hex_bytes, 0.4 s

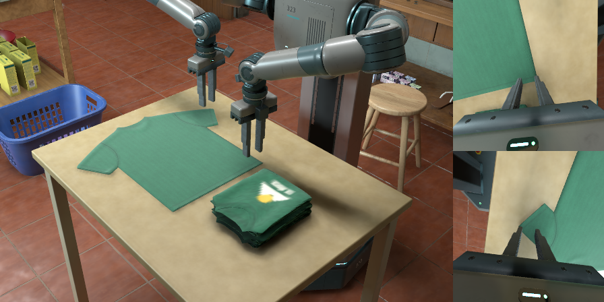R -60 883 1582, 0 100 0, -65 0 -76, 34. L 80 884 1291, 0 100 0, 82 0 58, 34. Base. Camera 936, 0 57 82, 100 -1 0

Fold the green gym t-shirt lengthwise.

80380488880881B921BB280680088280D7FB716BC6800800800
